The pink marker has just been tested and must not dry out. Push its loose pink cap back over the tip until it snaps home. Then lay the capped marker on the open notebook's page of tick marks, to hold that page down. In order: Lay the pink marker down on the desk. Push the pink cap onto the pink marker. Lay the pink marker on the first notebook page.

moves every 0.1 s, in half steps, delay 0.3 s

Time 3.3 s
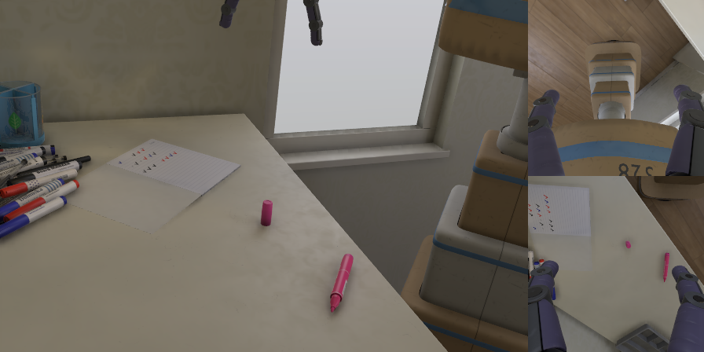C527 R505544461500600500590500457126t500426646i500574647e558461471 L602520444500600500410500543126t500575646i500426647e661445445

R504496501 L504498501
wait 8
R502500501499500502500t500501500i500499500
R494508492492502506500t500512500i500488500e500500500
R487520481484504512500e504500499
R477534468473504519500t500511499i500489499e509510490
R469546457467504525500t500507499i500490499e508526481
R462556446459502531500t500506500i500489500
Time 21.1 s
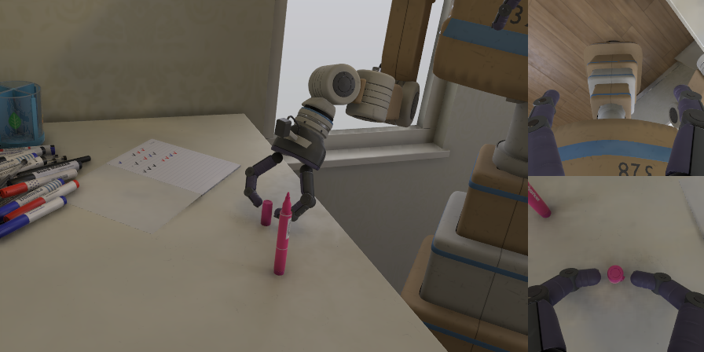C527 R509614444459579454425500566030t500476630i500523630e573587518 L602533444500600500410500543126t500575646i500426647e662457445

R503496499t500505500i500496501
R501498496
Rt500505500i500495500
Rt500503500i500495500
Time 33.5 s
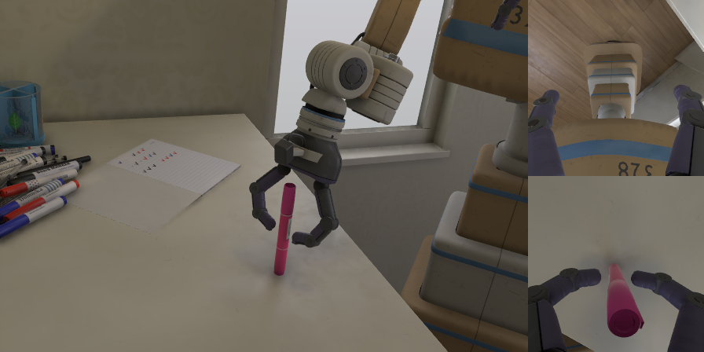C527 R514603411475593474421496561030t500477630i500523630e549564480 L602533444500600500410500543126t500575646i500426647e662457445

R503494503459512538500
R502494501459512538500
R502494501461510538500
R504496499464508535500
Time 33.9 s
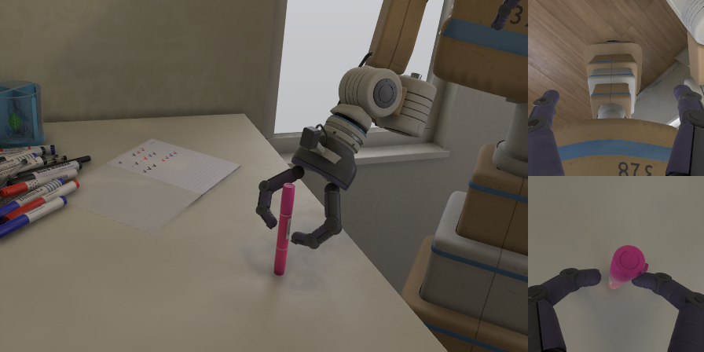C527 R513602411450572452427495568030t500477630i500523630e557577493 L602533444500600500410500543126t500575646i500426647e662457445

R504496499465508531500
R504496499471506527500
R504496501476506522500
R502498501486504512500
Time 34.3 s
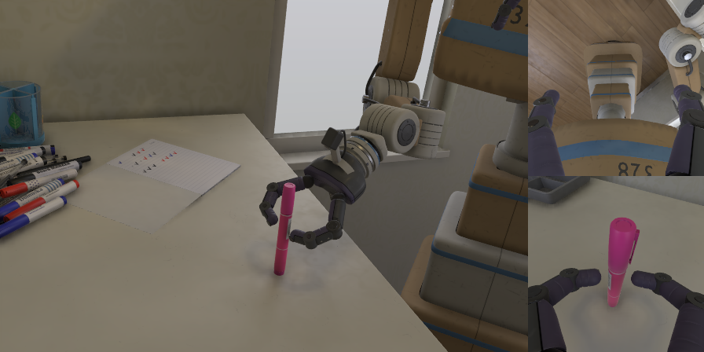C527 R513601411431543441434497575030t500477630i500523630e567584505 L602533444500600500410500543126t500575646i500426647e661457445

R502498501494500505500
hold
hold
hold
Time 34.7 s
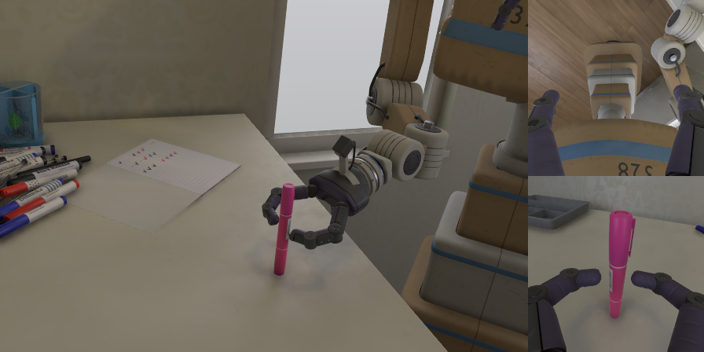C527 R513600411425525439437500577030t500477630i500523630e569585508 L602533444500600500410500543126t500575646i500426647e661457445

hold
Rt500505500i500496500
R503496503
Ri500496500
Rt500502500i500496500
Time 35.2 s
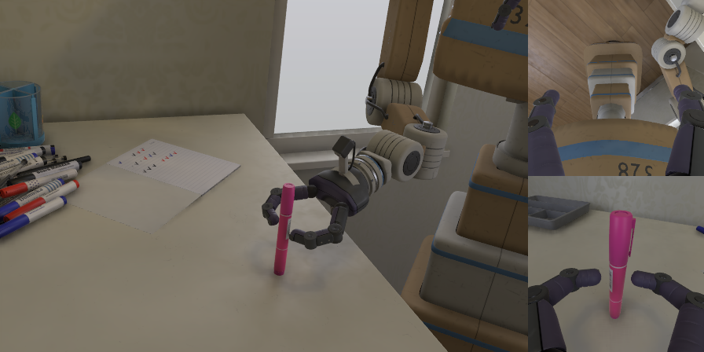C527 R513600411425525438436500577030t500477630i500523630e569585508 L602533444500600500410500543126t500575646i500426647e661457445

Rt500502500i500496500
Rt500502500i500496500
Rt500503500i500496500
Rt500503500i500496500
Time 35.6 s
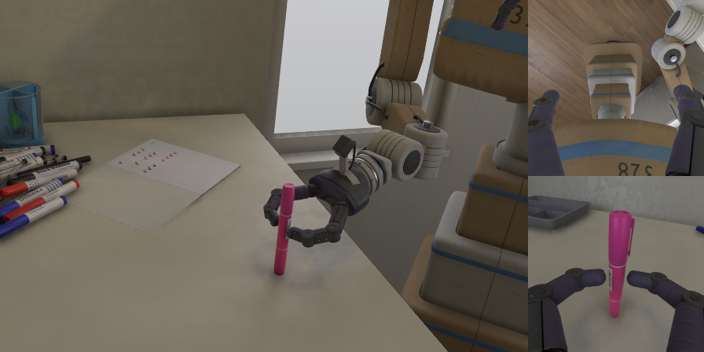C527 R513600411425525438436500577020t500482630i500518630e569585509 L602533444500600500410500543126t500575646i500426647e661457445

Rt500504500i500496500
Rt500499499i500499499
Rt500501498i500496497
Rt500503497i500493496
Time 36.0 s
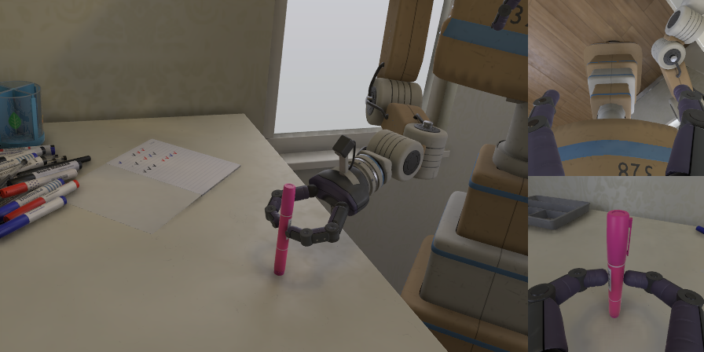C527 R513600411425525438436500577014t500484630i500515630e569585509 L602533444500600500410500543126t500575646i500426647e661457445

hold
Rt500505498i500493498
R501494503
R501484504t500505498
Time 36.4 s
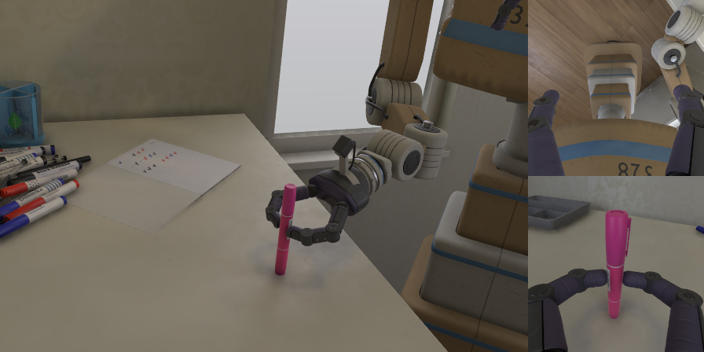C527 R513600411425525438436500577012t500484629i500513629e569585509 L602533444500600500410500543126t500575646i500426647e661457445

R494476513501500498500t500505498i500493497e486500504
R478472531502502482500e477502514
R461474551502506461500e473502519
R448476559504508447500e469498507
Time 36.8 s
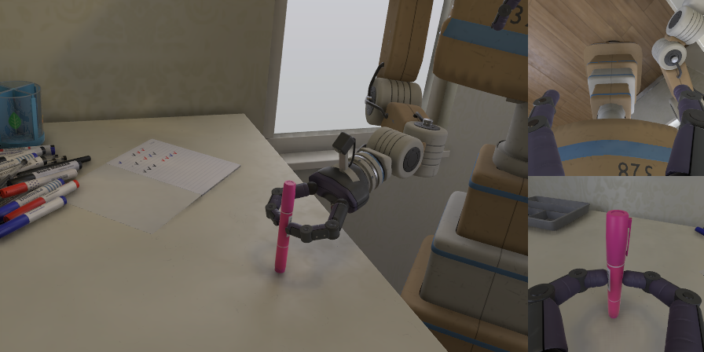C527 R512599411426525438436500577011t500485629i500513630e569585509 L602533444500600500410500543126t500575646i500426647e661457445

R441478561508510440500e460490488
R442486558511512437500e450482466
R444496552514516435500
R448504545517518438500
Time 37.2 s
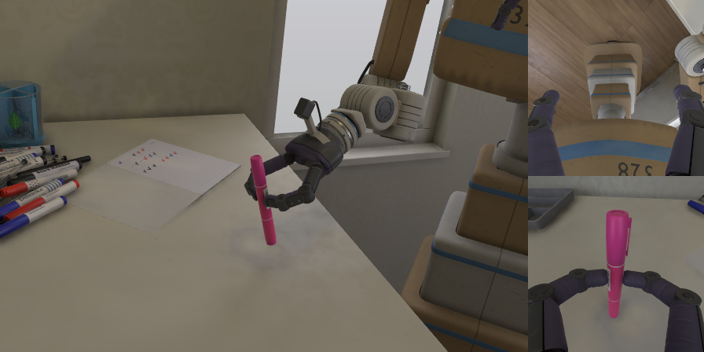C527 R503595422434548442442516580011t500485630i500513630e564586512 L602533444500600500410500543126t500575646i500426647e661457445

R447508542520518437500
R446516546523520438500
R449522549524522443500
R449526557525522445500
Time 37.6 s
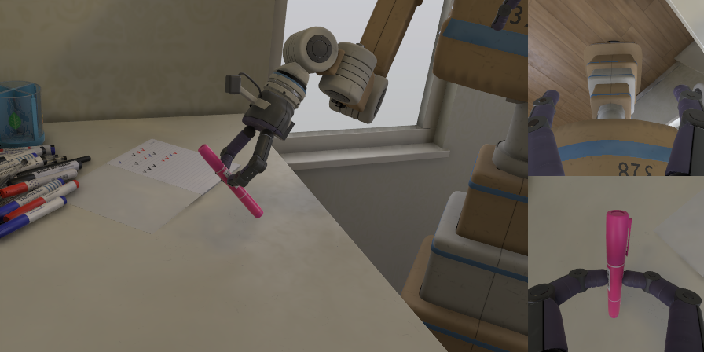C527 R492596433457578455463530588011t500485630i500513630e551580504 L602533444500600500410500543126t500575646i500426647e662457445

R447530569527524446500
R452530579527522452500
R458530588524520462500
R464526596520516469500
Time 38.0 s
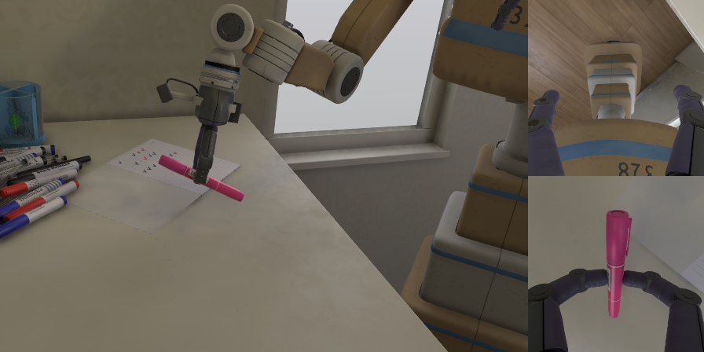C527 R480602444489596475490524597011t500485630i500513630e535568496 L602533444500600500410500543126t500575646i500426647e662457445

R470520597516512476500
R472516602512510483500
R476514604510508486500
R482508593507506492500
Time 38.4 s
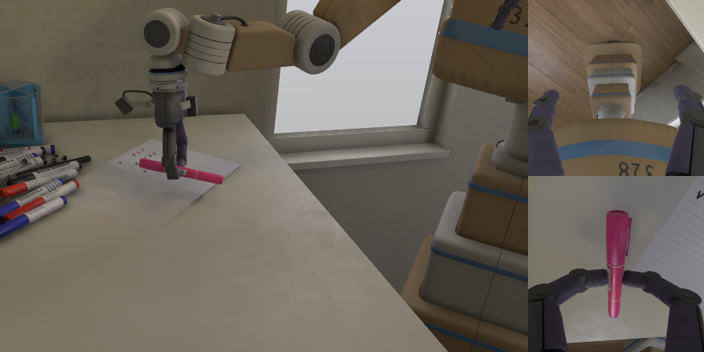C527 R472609463515598490508508599011t500485630i500513630e523556495 L602533444500600500410500543126t500575646i500426647e662457445

R486502577504502495500
R492500560503502497500
R496498539
R500498521
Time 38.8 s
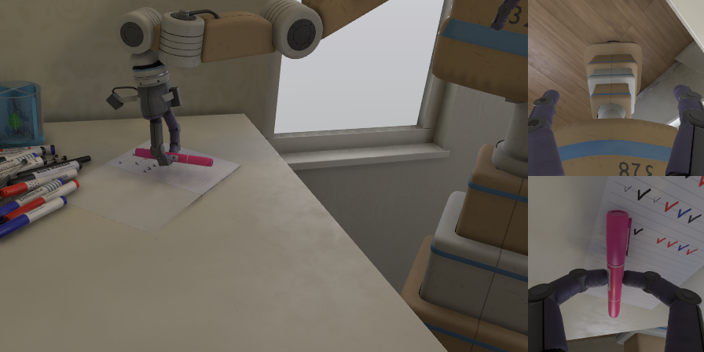C527 R466612483524597495513502599011t500485630i500513630e516552502 L602533444500600500410500543126t500575646i500426647e662457445

hold
hold
hold
hold
